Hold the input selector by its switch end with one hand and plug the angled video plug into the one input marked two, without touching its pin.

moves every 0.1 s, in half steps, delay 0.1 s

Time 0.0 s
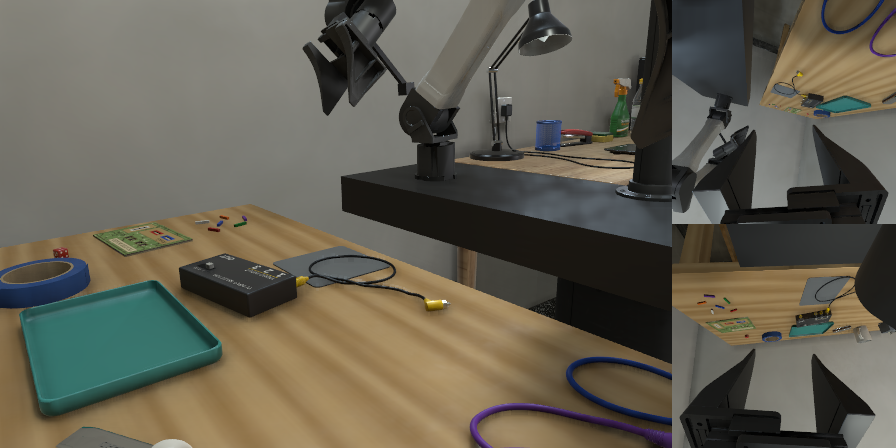C515 R499513465451567445559479422075 L558511358441556558440517422075

hold
R491504489498502494500 L493504505501500497500
R477510471495504487500 L483510512502498490500
R460516447489506479500 L470520517502496484500
R445520428486510473500 L461524525502494480460
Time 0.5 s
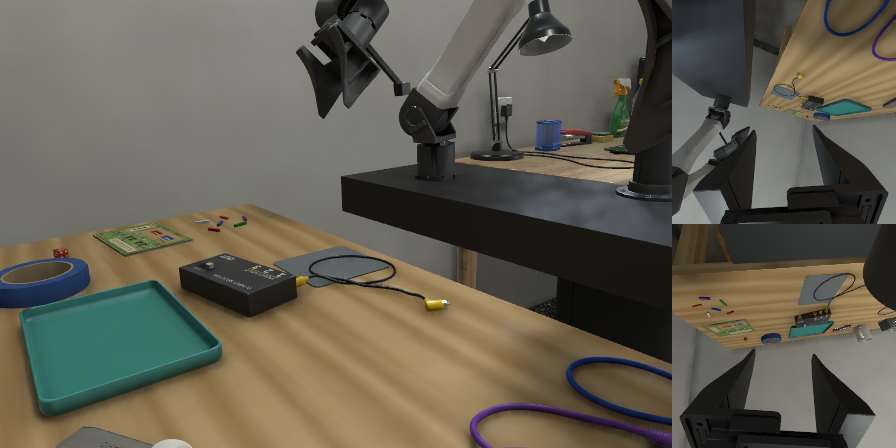C515 R497514462454569444556474421075 L557513359443558558442521421075

R440524419484512468500 L456526530503492477460
R441528418484514463500 L453528529505492476469
R447530422488514462500 L453530527502492475500
R450530423490514461500 L455530528502492475500
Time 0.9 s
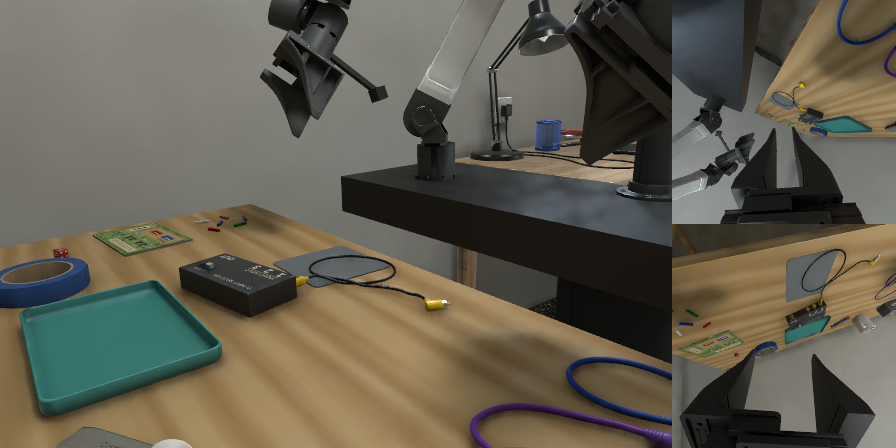C515 R485519446467573440540453421075 L548519365451566557450532419021

R447524427493516464500 L457530527501492476500
R445524428493516464500 L462530523500492474500
R446522429496516465500 L464532522500492474500
R450526434498516464500 L466532521498492475500
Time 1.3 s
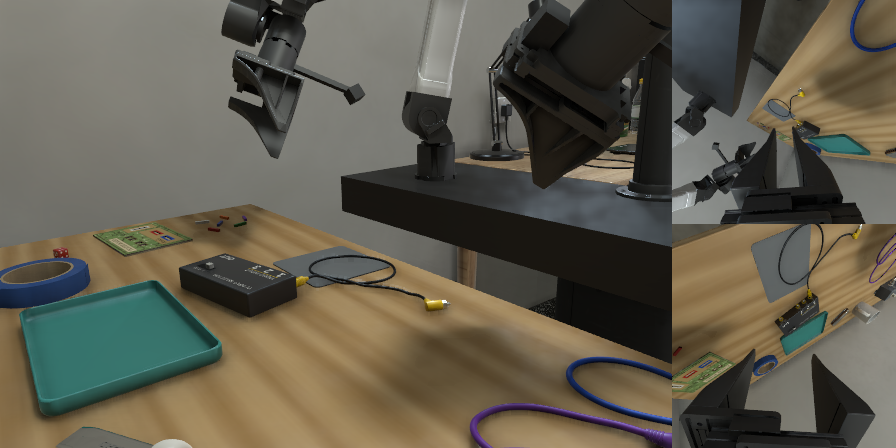C515 R476524433481577439520442421075 L540524369459573555460540417021

R454528437501518462500 L467532520497492473500
R455532441501518462500 L467532520497492473500
R454530443504518464500 L469532520497492473500
R458530448506518463500 L473532518495492474500
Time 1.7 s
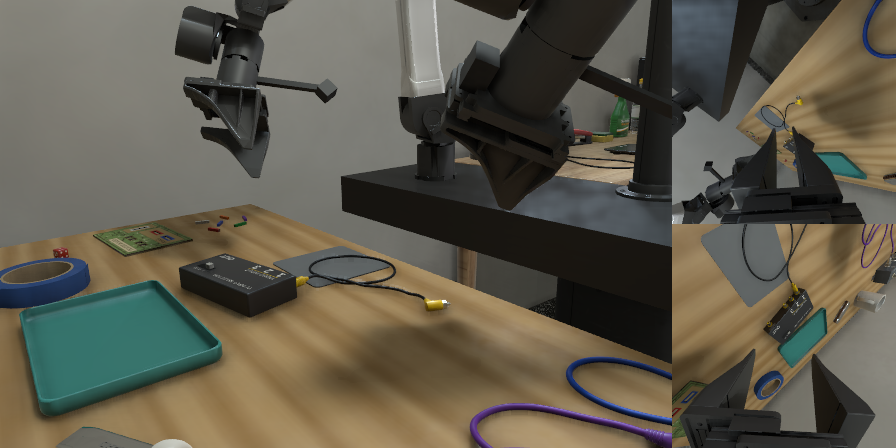C515 R469528424493580440499440420075 L535530373468579553470544415021

R460530452508520464500 L477532516493492475500
R468532455510520463500 L480534515493490475500
R472532460513520464500 L482534514493490475500
R474534465515520463500 L481534512492492475500
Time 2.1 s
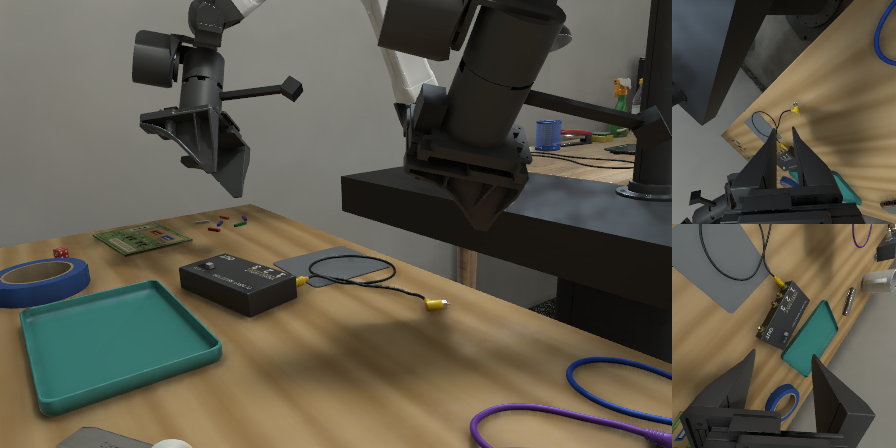C515 R462533415506583445477447418075 L531535376479585548482545413021

R478532468516520465500 L482532510489492474500
R479532472518522466500 L484532509489492474500
R483530475521522467500 L487532510490490476500
R484530477522520469500 L488532507490490476500
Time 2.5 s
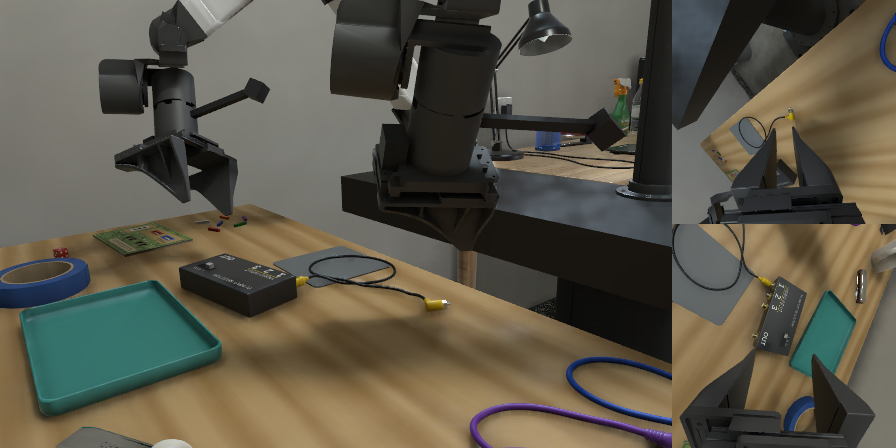C515 R458539409520586453454466418075 L527542378492591542496541409021

R485532480524520470500 L492532506488492477500
R489532485525518472500 L493534503486492478500
R493532490525518476500 L497532503486492478500
R495530493524516481500 L498528501487494479500
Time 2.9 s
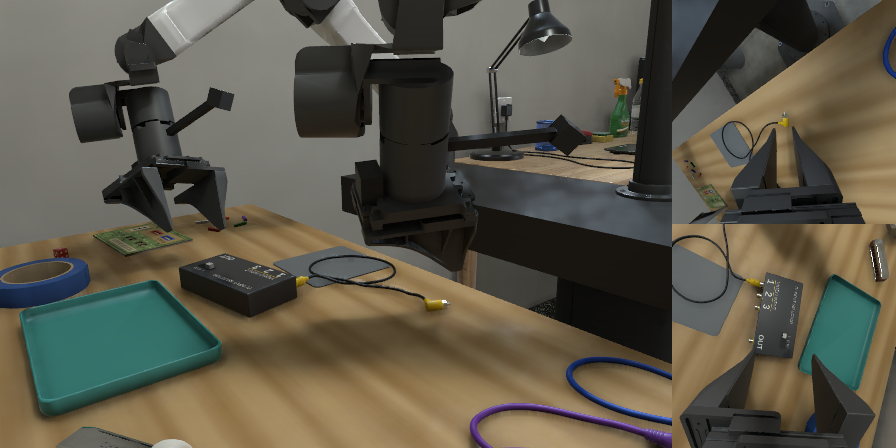C515 R456544406530588462441486421075 L526547378502594535505535406021

R496524495522514484500 L500522500489496485500
R497518497515510489500 L500518500491496489500
R499514498510506493500 L500512500
L500508500497498497500
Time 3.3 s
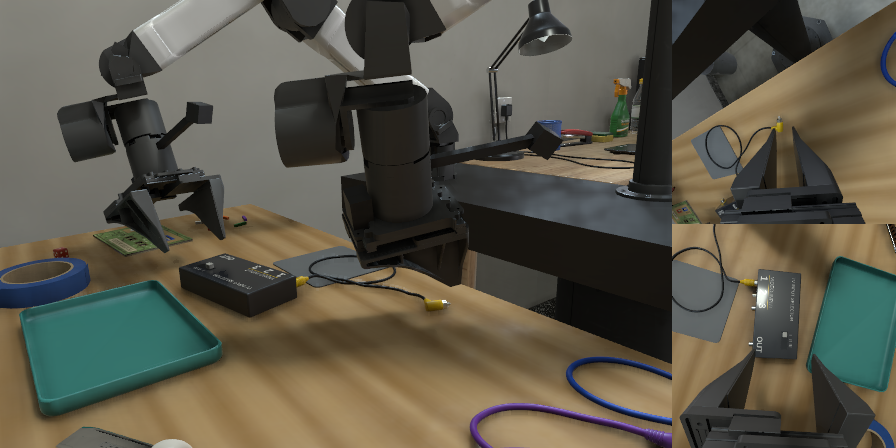C515 R455547406535589471433502425075 L526551378510595529511528405021

L501504502
hold
hold
R504508505501500497500 L499510507500502500500
R505514513500498496500 L498516516502508499500
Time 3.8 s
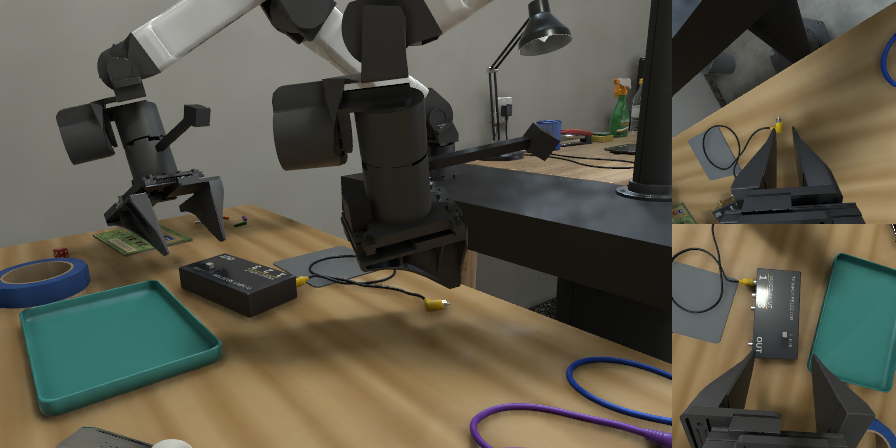C515 R455548406535589471433502426075 L526551378510595529511528405021

R511520515501496493500 L499524522502512499500
R512524517501496493500 L498530525503512501500
R510524513502496495500 L500530520503510501500
R506522508 L499524513
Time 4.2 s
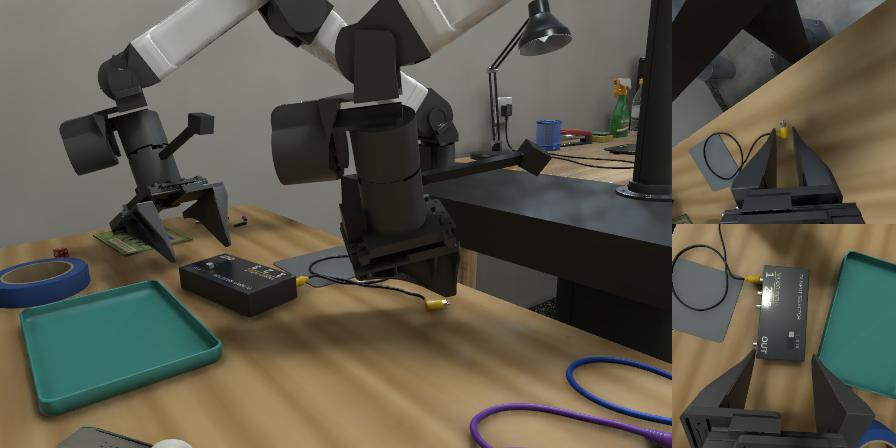C515 R457551408539588472435505424075 L525556382512595529504529404021

R501516506 L497516508502504499500
R500512504
hold
hold
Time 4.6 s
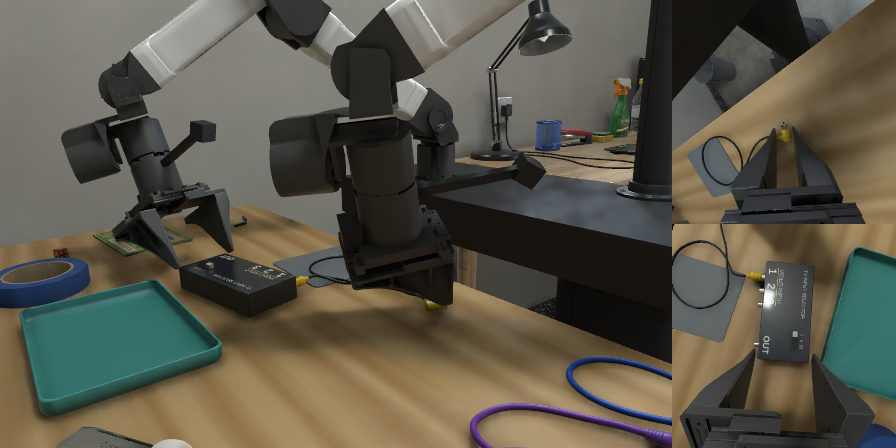C515 R457552408539588472436505424075 L525557383512595530503529404021

R500506504500500500500 L501504502
R502510504497500499500 L502508499502498499500
R502516504 L502514499502496499500
R501518502 L504516498
R501520502499498498500 L502514499501498497500
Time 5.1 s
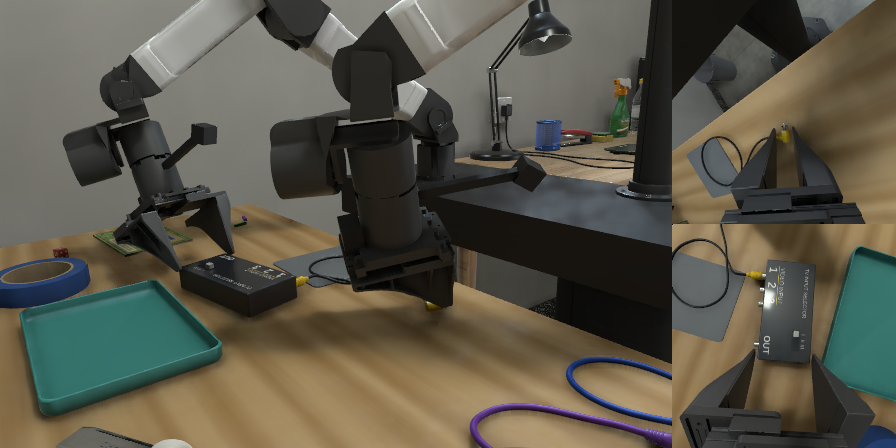C515 R457554408539587472436504424075 L525558383512595530504530405021

R501518502 L499510503502498499500
R499516503 L496510502
L496508500
hold
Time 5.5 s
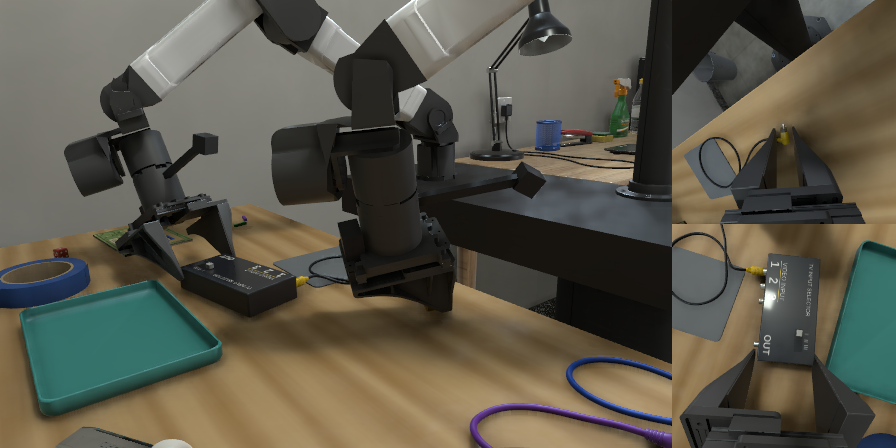C515 R457556409541587472436505423075 L524559383511595531504530405021

R497504499
R497504499498500501483 L497504499502498499478
hold
hold
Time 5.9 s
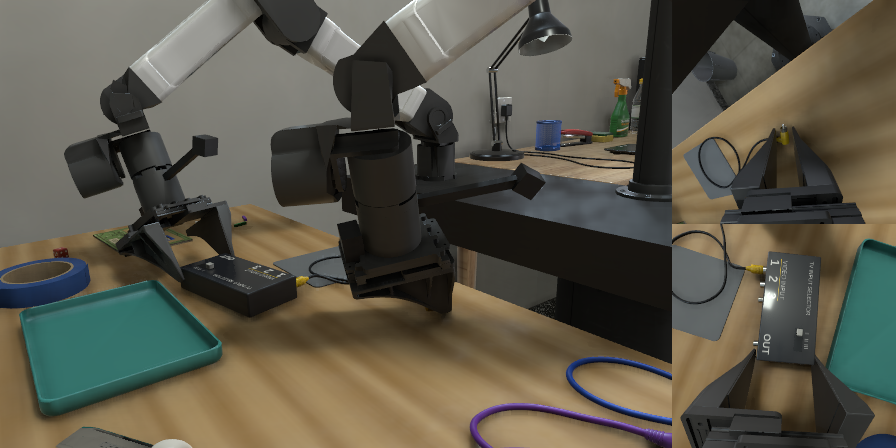C515 R457556409540587472436504423070 L525560383511594531505531405011

hold
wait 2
R500498500 L498502501499508503500
R502494499 L498496501497516508500
R500490500498500501500 L498492501494526511500
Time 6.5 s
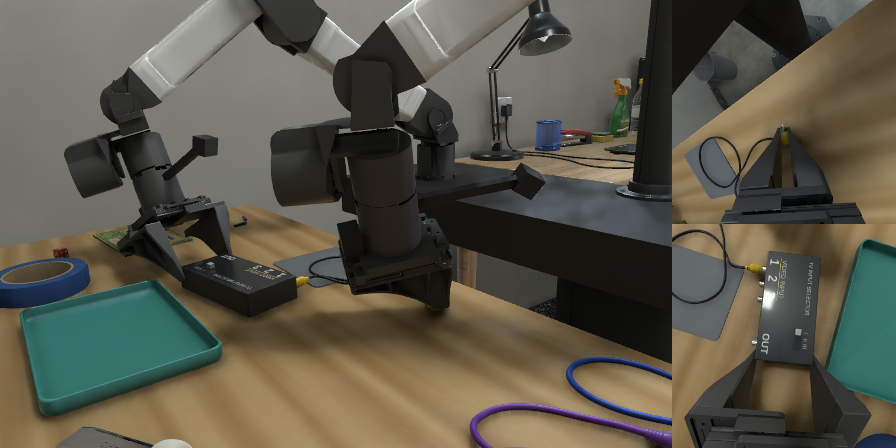C515 R457556408540587472437504423070 L524559383511595530501530405009

R502484499498498501500 L496486506494534516500
R502480499496498502500 L494480511493538518500
R504476498 L488476514493538518500
R504472494496498502500 L483474516491538519500
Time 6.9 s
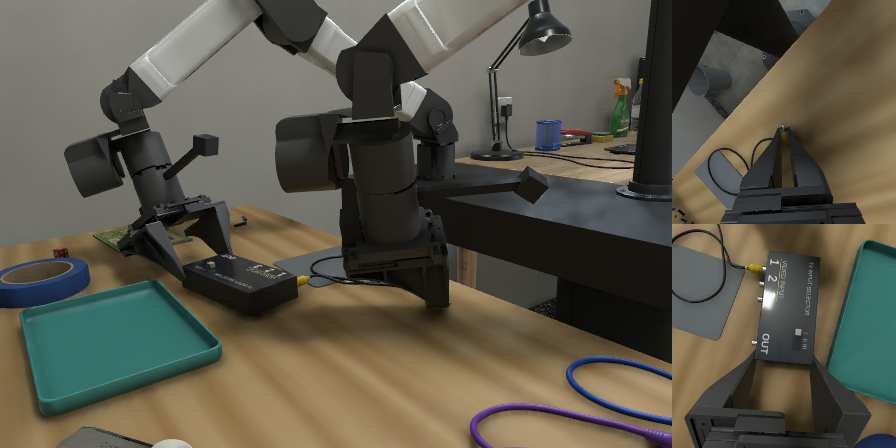C515 R457556409540587472437504422070 L524559384509596525482526405009

R504472494496498502500 L479472518492538521500
R509472492496496500500 L479472522491538519500
R516472491494494501500 L480476524492538517500
R519472488494492501500 L477476527492540517500
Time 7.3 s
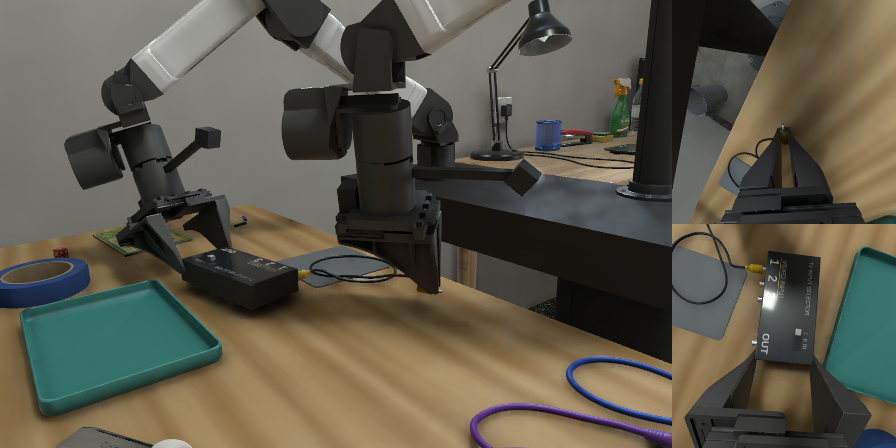C515 R458553408539587472439502421070 L521555387503599516454516413009

R521472487492492501500 L479482526490540517500
R517472484492492501500 L479488528489540515500
R520472485491492499500 L481492528488538514500
R519472483491492499500 L478492529488538514500
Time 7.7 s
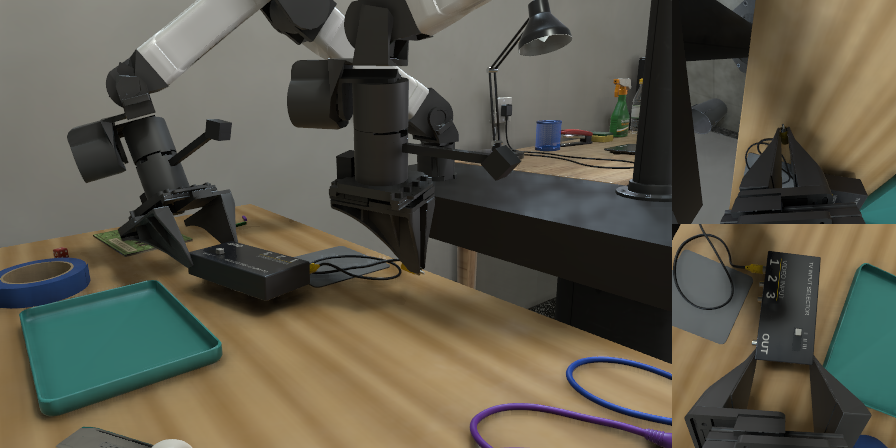C515 R460551407539588472443499418070 L518551392496599511434506425009

R520472485491492499500 L476490530488538514500
R520474485491492499500 L477490532488538512500
R518476486491494499500 L475490533486538513500
R518478486491494499500 L477490532486540513500
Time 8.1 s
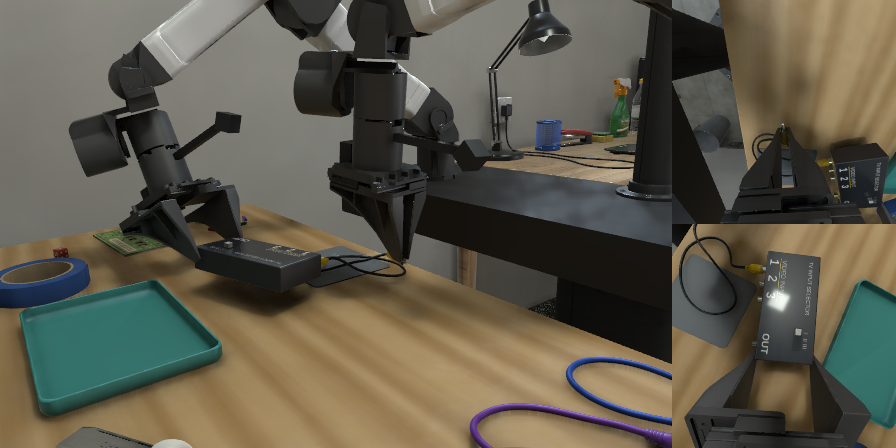C515 R463549405540587472448496414070 L513549398489599504416493446009

R515478485491494499500 L476492530486540513500
R517478484491494499500 L476492530486538513500
R517480484491494499500 L473494529486538513500
R515480485491494499500 L473496529483538512500
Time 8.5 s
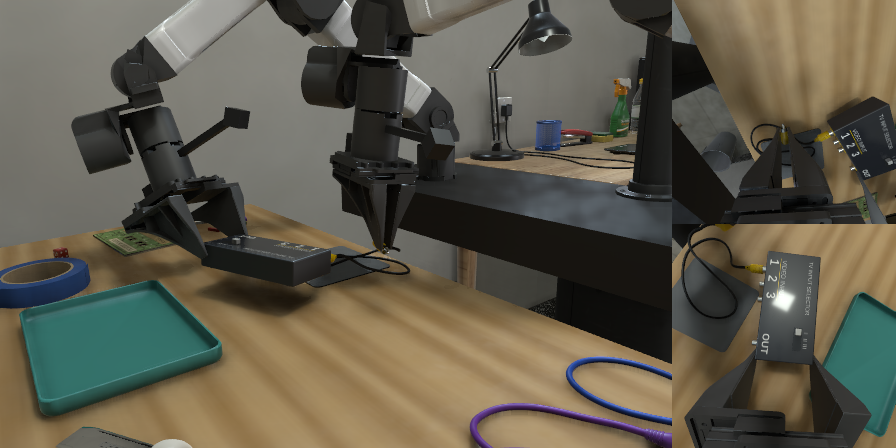C515 R465548404540587471452493413070 L509547403482598500407483466009

R513482486491496499500 L474498526483538512500
R514482487491496499500 L473498524483538512500
R515482489493496499500 L476498521483538512500
R512482488493496499500 L474498520483538512500
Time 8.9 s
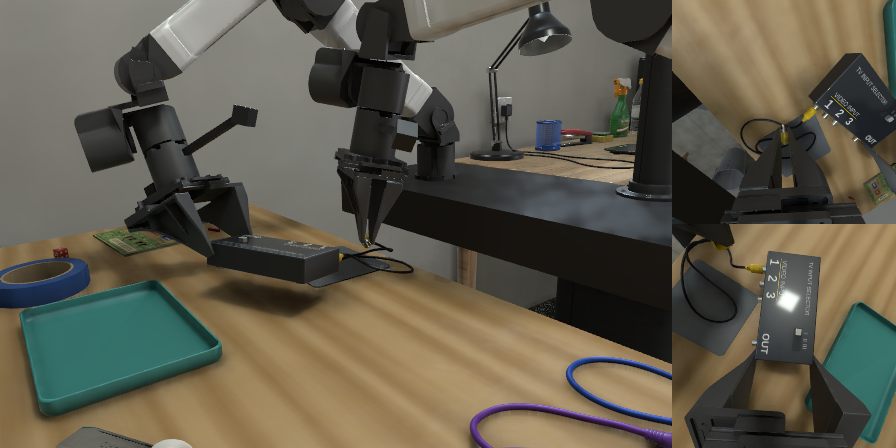C515 R467548402540587471455490411070 L504546407474596495404474492009

R512482488493498499500 L475502517481536512500
R512482488493498499500 L478502514481536510500
R511482489493498499500 L481504510481536510500
R511482489493498499500 L481500506481538510500
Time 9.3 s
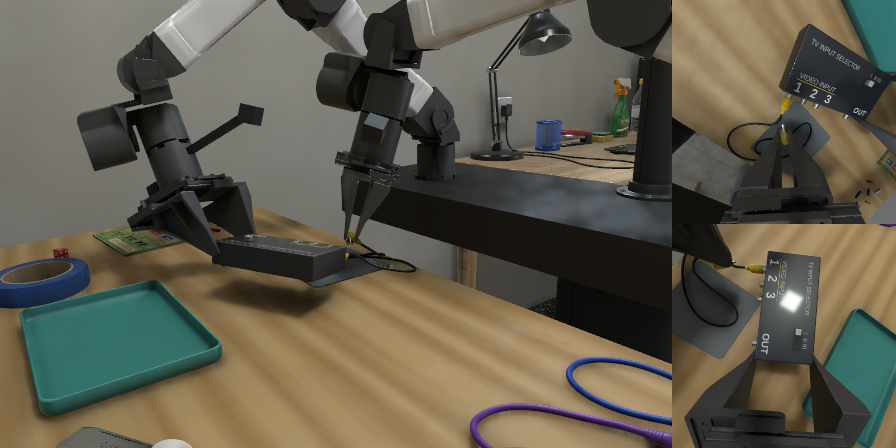C515 R468547402540587470458489410070 L499545411465593490408467522009

R511482489493498499500 L481496502481536510500
L482492499481532512500
R508484492 L483490496483528512500
R508484492495500498500 L490490496486522508500
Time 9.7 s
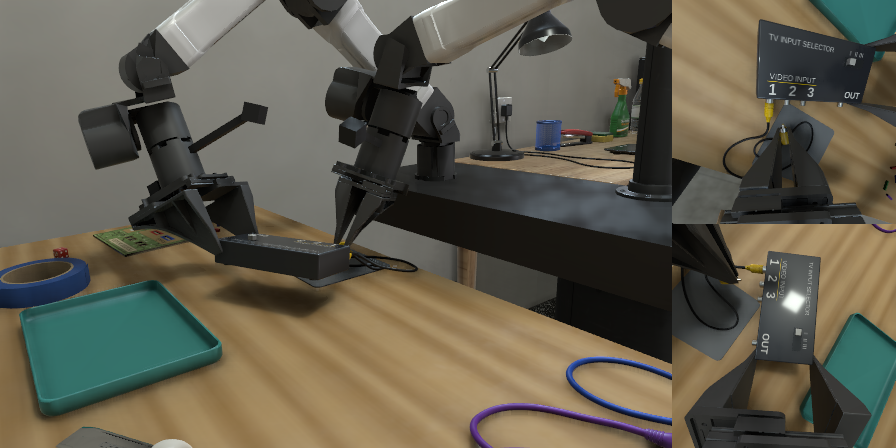C515 R469547401539587470459487410070 L496547410457589487417466545009

L493492499490518507500
L497494497
hold
hold
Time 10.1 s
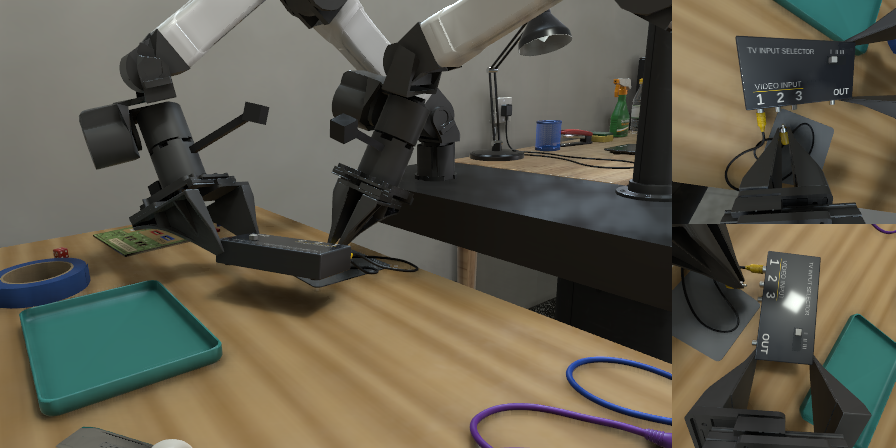C515 R469547401539587470459488410070 L495547409453587486423467555009

hold
L493500494499502503500
L489506489497502503500
L490500487495502504500
L489488485498502505500
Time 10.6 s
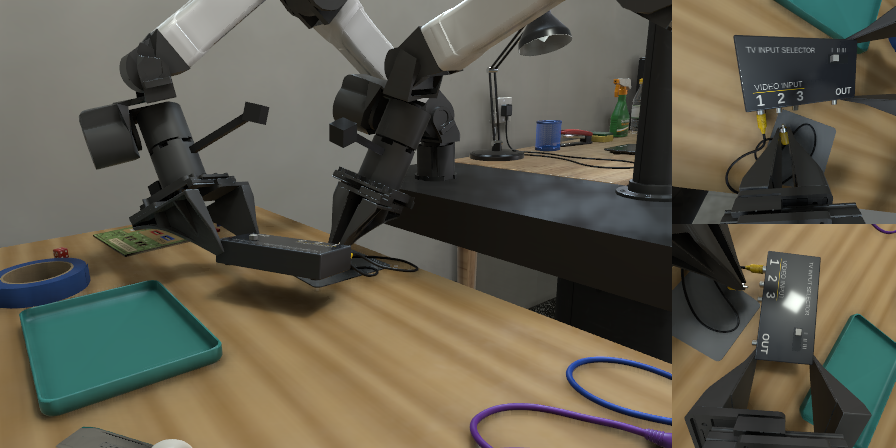C515 R469547401540587470459488410070 L494549409453587486424468556009

L494488485
L498488486501500502500
L500488489
L499486492
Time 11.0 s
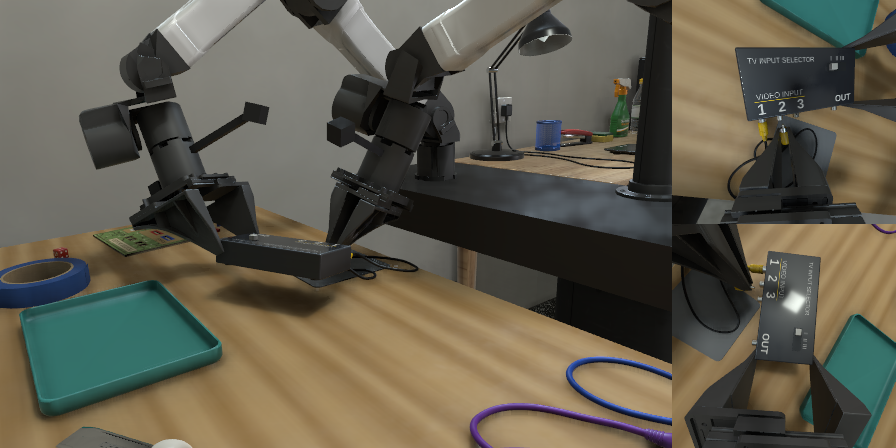C515 R469547401540587470459488410070 L494548406452586486424467557009

hold
hold
hold
L496488495499500503500
L494486492497500503500
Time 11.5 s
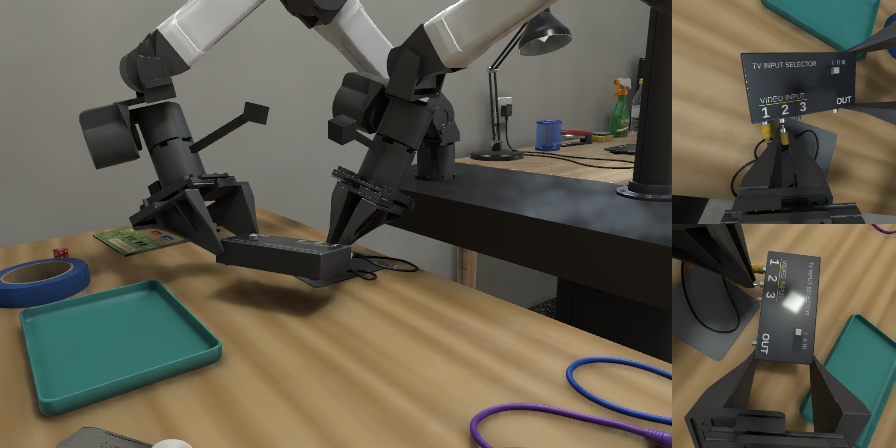C515 R469547401540587470459488410070 L494547405452586486424467557009

L494486492
R506484493 L493486490
R511486500498496496500 L488482483500496504500
R518488507502492495500 L485478474496494506500
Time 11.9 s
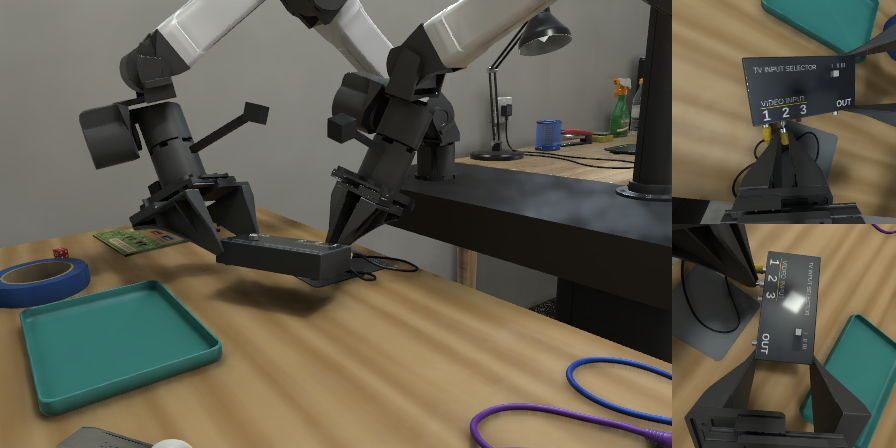C515 R469547401539587470459487410070 L493547404451586485425468557009

R521492519506490493500 L481472467493492509500
R527494528509490492500 L478468457491490510500
R531494526509488492500 L477468456
R531496526
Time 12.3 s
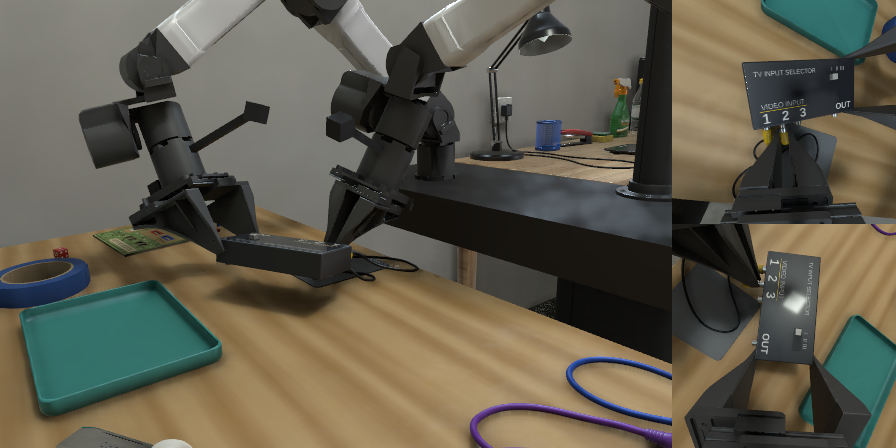C515 R469547401539587471460487409070 L493546403451586484424468557009

hold
R531496526
R532498530511488489500 L475466452490488513500
R541502550519480488500 L468450429488484523500
R554506571526472485500 L461434404484478533500
R565508596533464480500 L454422381481470543500
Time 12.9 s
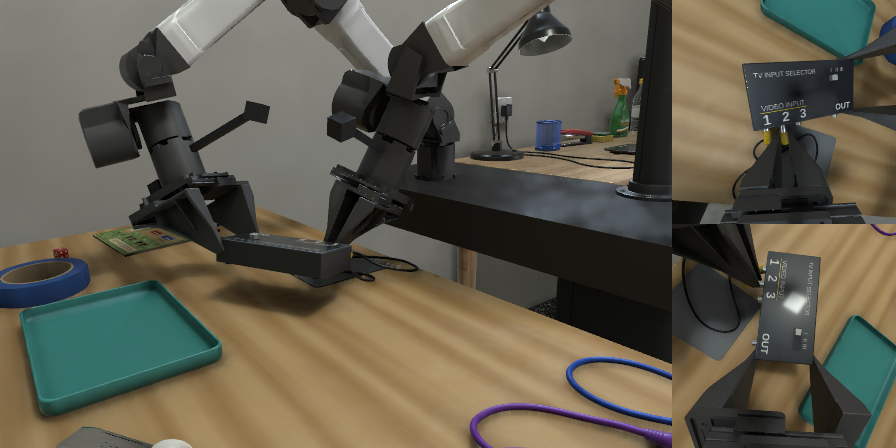C515 R470547402540587471461488409070 L493546403449585485425465557009

R577510615542454476500 L447408355475462548500
R589508638548446471500 L442394329468454553500
R599504660555436466500 L441378301463446557500
R610500681561426459500 L441362275459436561500
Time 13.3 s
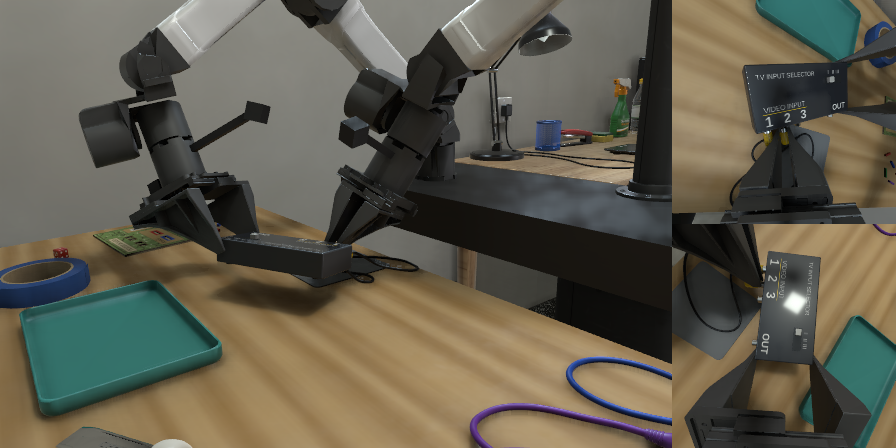C515 R470547403540587473462489408070 L493546401440580489430455555009

R618496702565420455500 L439348254453428563500
R619496704567418454500 L433344255445424550500
R616498701 L427342262438422533500
L420340267432424525500
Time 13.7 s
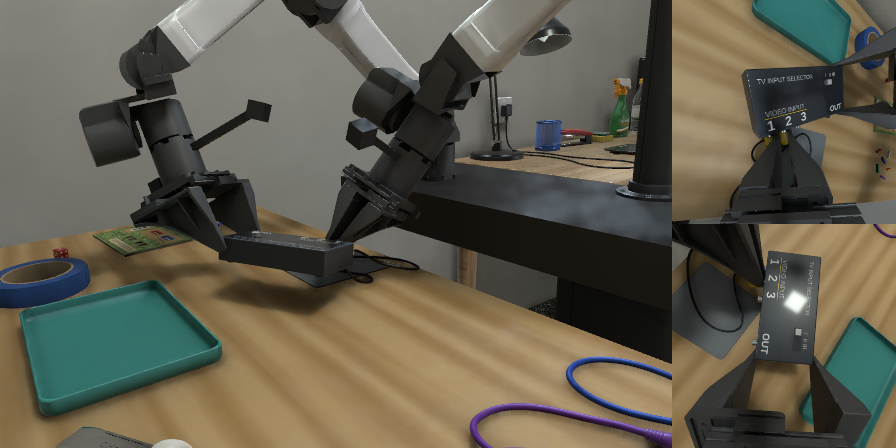C515 R471547404541587474463490408070 L493545400442580487429457555009

L415338269427428522500
R615498699 L409338271423434524500
L407338272426438530500
L411338271435446552500
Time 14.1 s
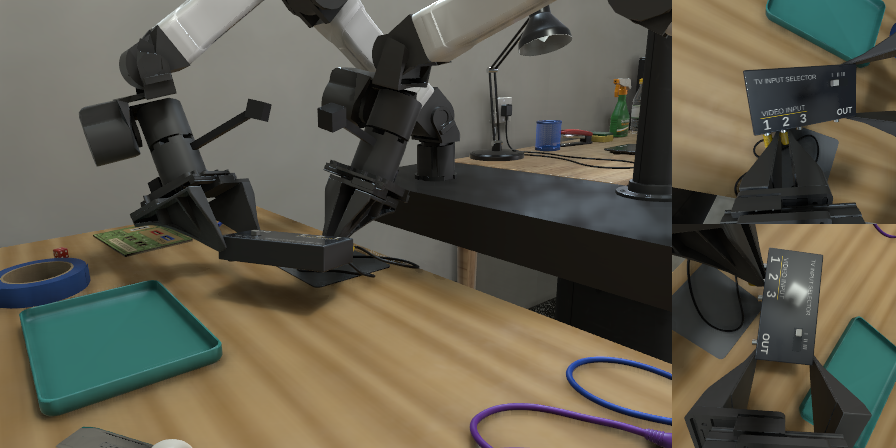C515 R471546403541587474463490408070 L492545401462589474418480555009

L415338269446450573500
L424344265454450585500
L435354260456446586500
L440358256458442585500
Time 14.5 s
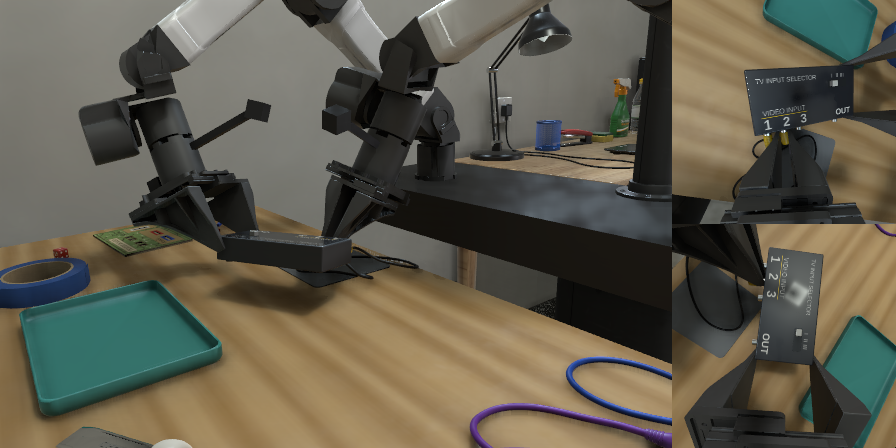C515 R470547404540588474463489408070 L492544401450584482423466555009

L441358255458438581500
L439354259450432561500
L432350264438426539500
L425346267431426523500
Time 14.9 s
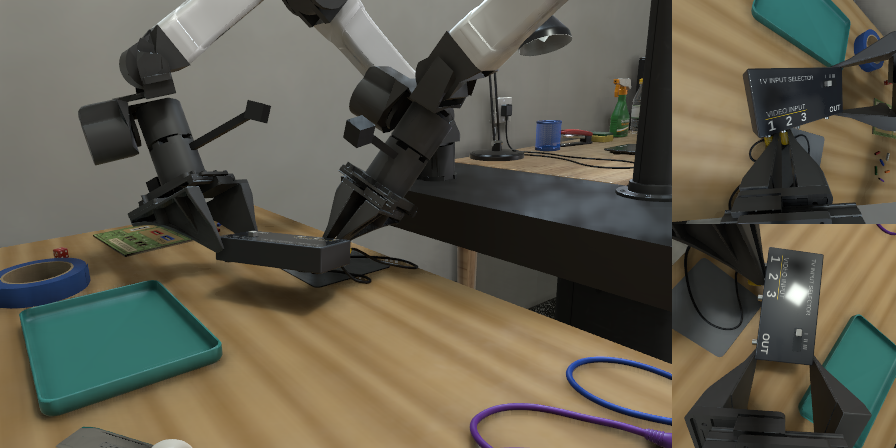C515 R470547404540588474463489408070 L492545401441580487429456554009

L419344269426428521500
L414344272424434521500
L412344272426440530500
L415342271436444549500
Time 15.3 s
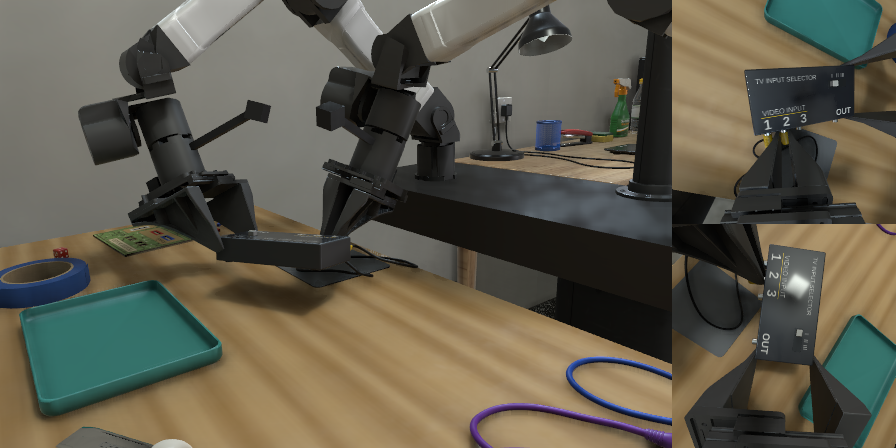C515 R470547404540588474463489408070 L492545401460588475419479555009

L419342269445448571500
L426350264452450581500
L435356260456446586500
L444360256460442584500
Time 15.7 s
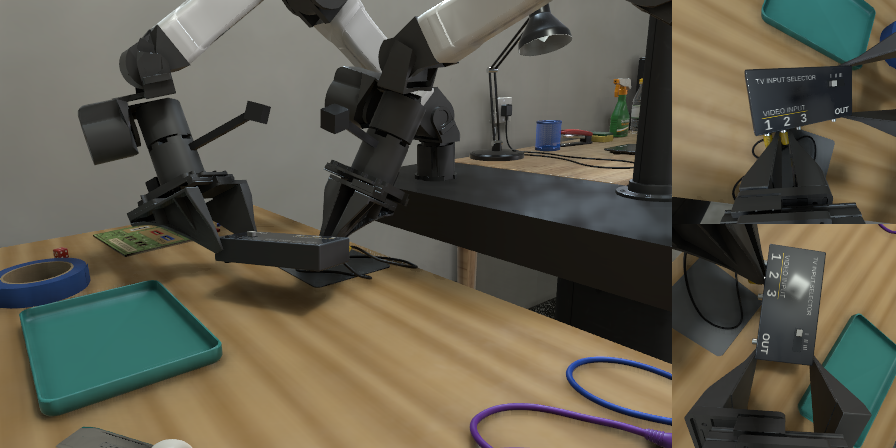C515 R470547403539588474463489408070 L491544401447583483425464555009

R622496696567422452500 L448362261463438581500
R610498673560432457500 L449378287464442563500
R597504646552442463500 L448396318463446542500
R586508620545454468500 L452414347467454525500
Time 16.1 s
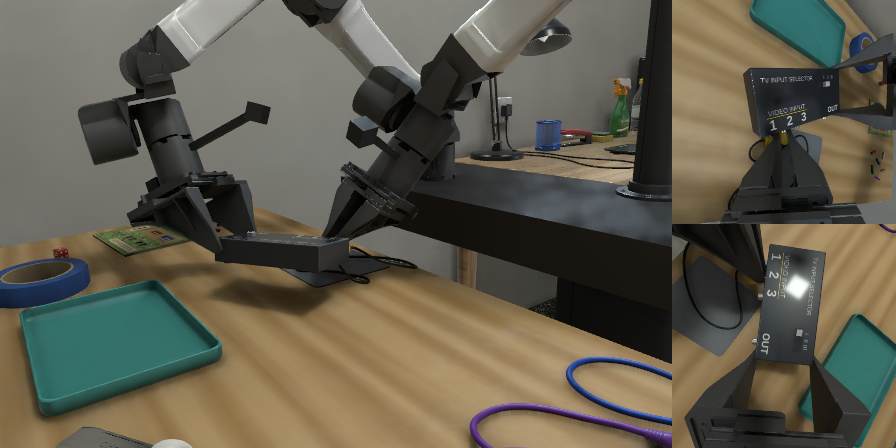C515 R469547403539588473463488408070 L492544401435576491433449554009

R572510598537464474500 L458428376470462517500
R555510572528474479500 L463448407476472510500
R540508548518482486500 L472466438483480505500
R526502521509492490500 L482484468488488498500
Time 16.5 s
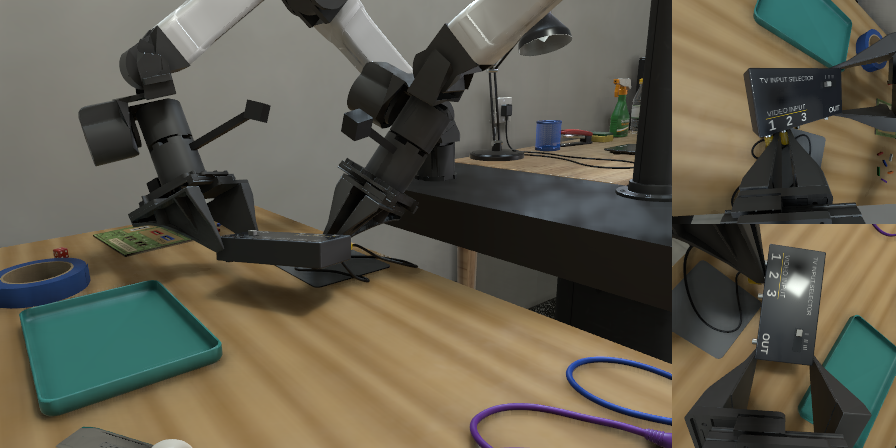C515 R469546402539587471462487409070 L493544402441580489430456556009

R514496496499500494500 L497500497494496492500
R498486475490508496500 L512518528500504485500
R489478459484514498500 L522530547505510481500
R498484470488510497500 L513524529502504484500
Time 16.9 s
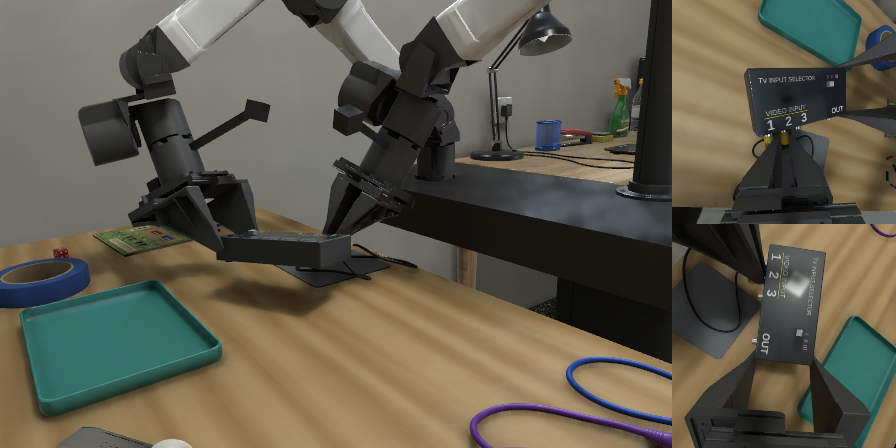C515 R469546401539587470461486409070 L493544403446583488427461557009

R508490488495504493500 L502514506497498488500
R509490492497502493500 L500510504498498494500
L501508508
hold
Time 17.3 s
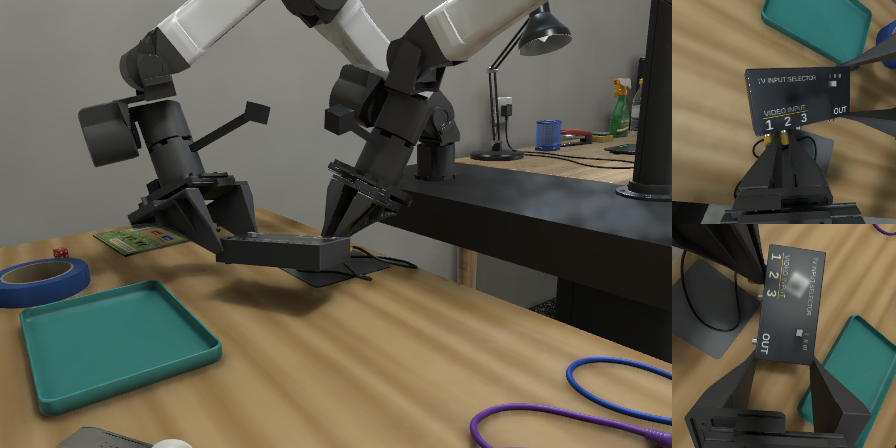C515 R469547401539587470461486409070 L493545403450585485425466557009

hold
R522494510503496492500 L491494480499494507500
R534500533512488488500 L479480455495488519500
R547504554520480485500 L473466436492484527500
R557506573526472480500 L463448409486476534500
R569506590531464476500 L456432382482468538500
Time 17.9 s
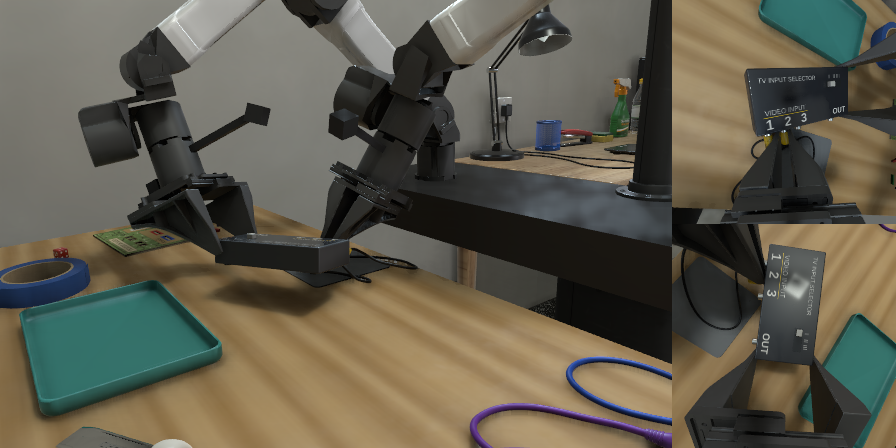C515 R469548402538588472462488408070 L492545402446583486427461556009

R581506613538456471500 L452416357475462543500
R592504635545448468500 L450400332470454547500
R603502656552438463500 L446384308465444552500
R614500675557428456500 L444370282461434556500
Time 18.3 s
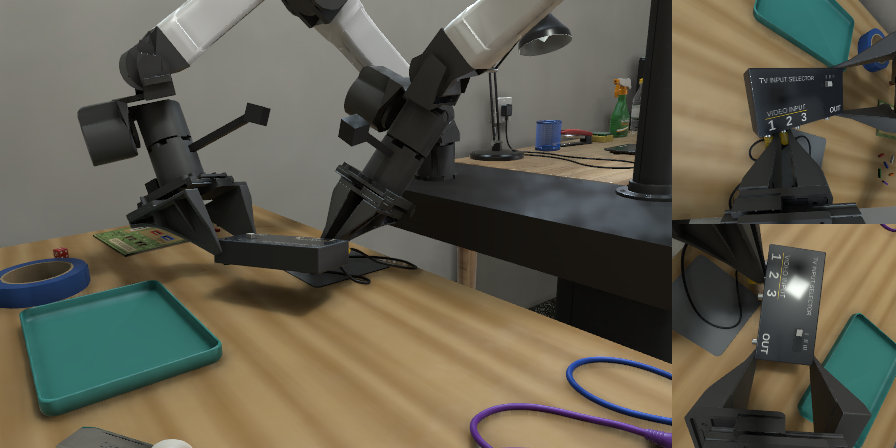C515 R469547403538588473463488408070 L492545401439578490431453555009

R622496694562422452500 L443358264455428558500
R621496698564420451500 L438352263449426550500
L434350267444424537500
L430346269438424528500
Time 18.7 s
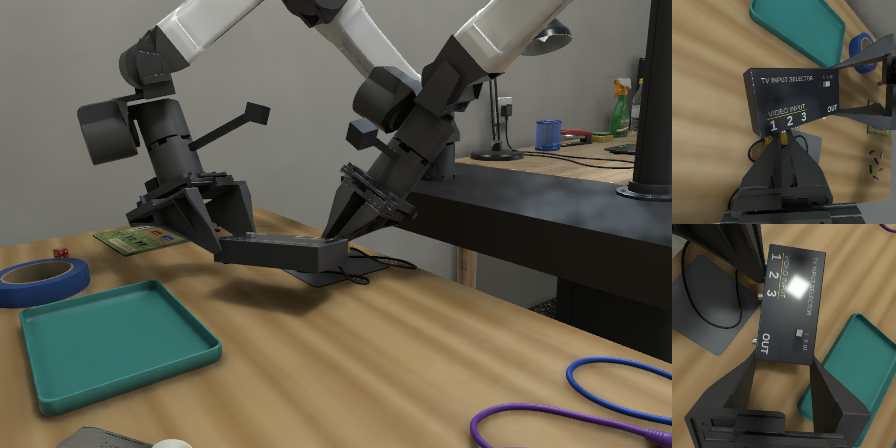C515 R469547403538588474463488408070 L491544400435576491433449554009

L425346273436426527500
L421346275432430529500
R616500692563422454500 L420348282433434531500
R610504671556432459500 L426366305441446534500
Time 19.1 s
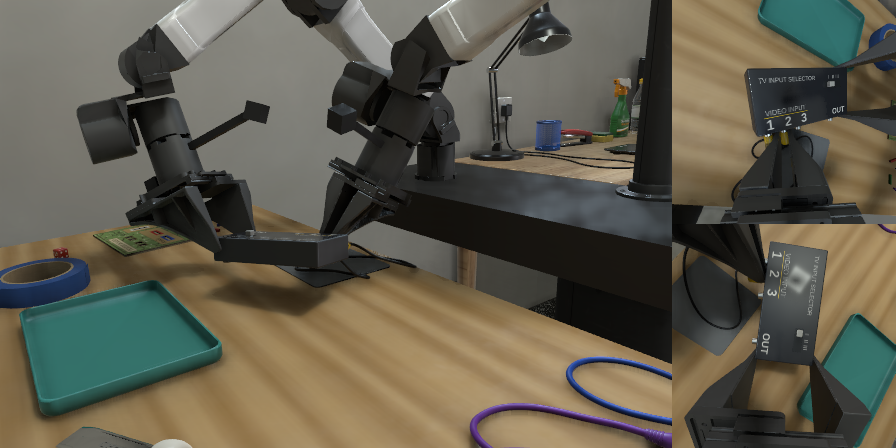C515 R469547403539588474463489408070 L491544400451585481423468555009

R599508647550442464500 L435386332454456539500
R586510620541454469500 L444406359464466539500
R574514597535464474500 L453428385470472532500
R560510570526474478500 L465450413478480525500
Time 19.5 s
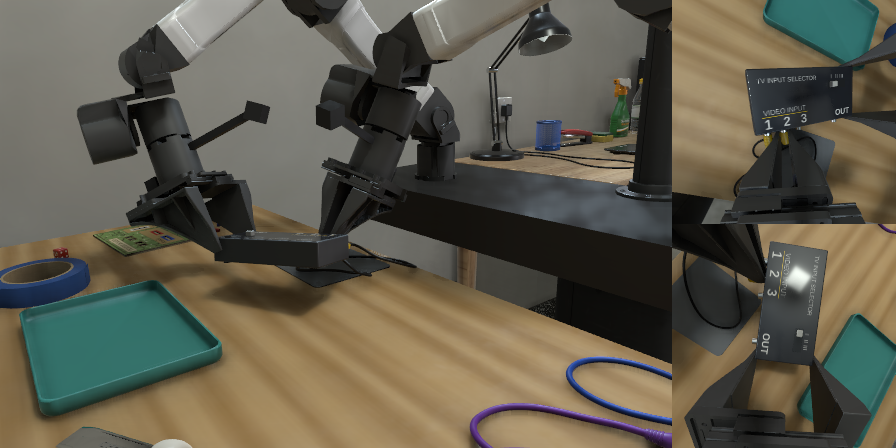C515 R469547402538588473463488408070 L491544401454587480422471555009

R546504546516484482500 L478468442486486519500
R531498522507494486500 L491486469492492512500
R516490497497502488500 L507504495499500503500
R504480474488510492500 L521522524504508494500
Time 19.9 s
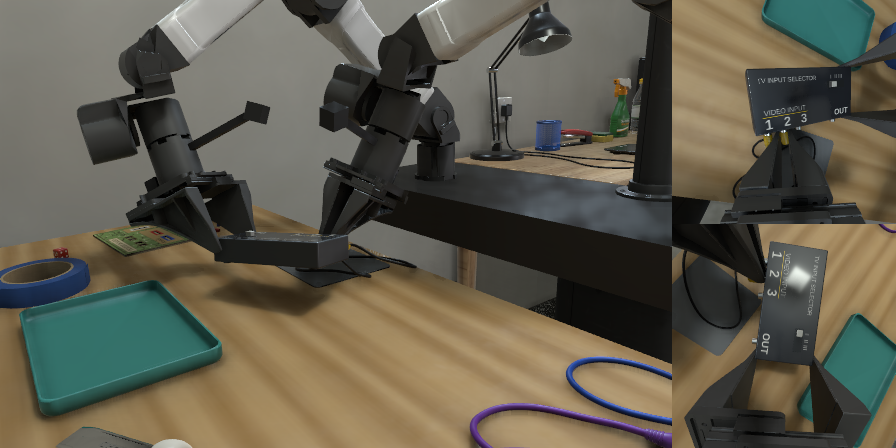C515 R469547402538588472462487408070 L492544402452586482423469556009

R495472458482516493500 L533534542511512489500
R501476471486512493500 L521522524507506495500
R511482489493506490500 L510510502502502499500
R512482488494504492500 L506508499
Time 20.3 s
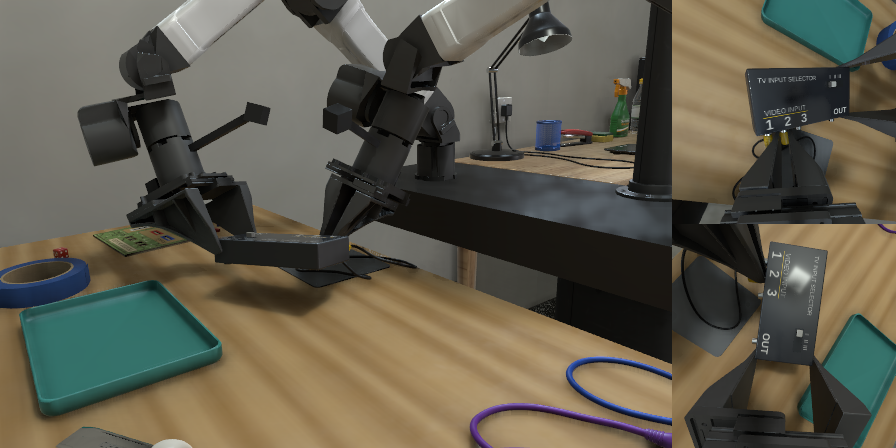C515 R468547401538588471461486409070 L492544403450585484425466557009

L508508503501502497500
hold
R511482489
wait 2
R511480489494504492500 L506506504501500497510
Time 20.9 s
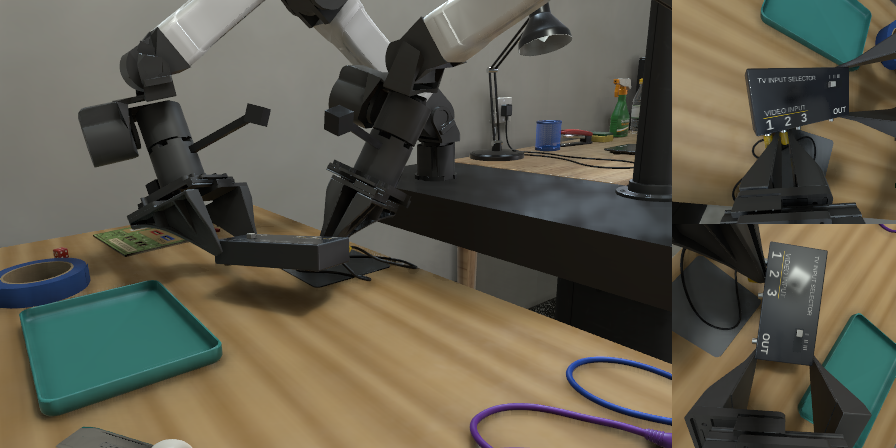C515 R469547401538588471462486409070 L492545403450585484425466557009

L506506504501500497506
R509480490
hold
L507502501
